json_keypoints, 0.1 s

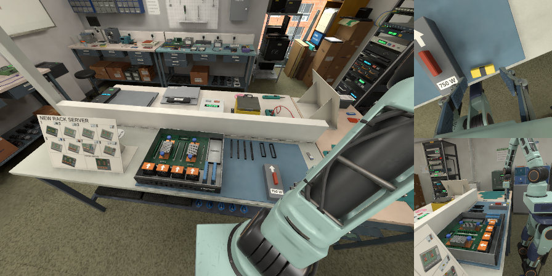R 222 -295 83, 0 0 -100, -31 -95 0, 81. Base. Head -1 47. Camera 0 133 698, 68 -1 -73, -2 -100 0
{"arm": {"points": [221.6, -295.5, 202.6, 237.4, -247.0, 82.8, 205.8, -342.9, 82.4]}, "base": [0.0, 0.0, 0.000], "head": [-0.018, 0.820]}

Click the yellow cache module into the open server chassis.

{"arm": {"points": [221.7, -294.5, 196.6, 237.4, -246.0, 76.8, 205.9, -341.9, 76.5]}, "base": [-0.2, -0.2, 0.000]}
